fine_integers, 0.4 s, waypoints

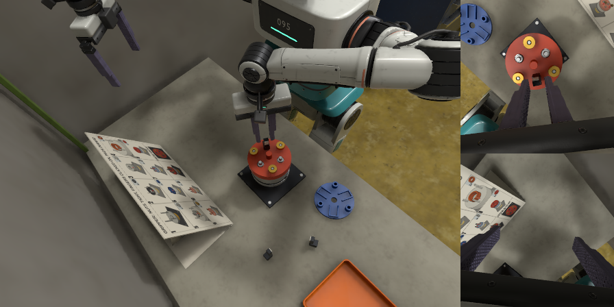R 540 -226 362, 0 0 -100, -82 -58 0, 128. L 384 153 212, 1 0 -100, 82 -57 0, 27. Base. Camera 654 481 866, -22 -47 -86, -74 65 -16
54033,-22570,36226,-27880,14465,37,12800,38424,15310,21182,-27847,-14531,-142,2662,0,0,0

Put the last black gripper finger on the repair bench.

54068,-22548,36217,-27877,14462,33,12800,37712,14668,15332,-27515,-15139,14,2662,1,1,0
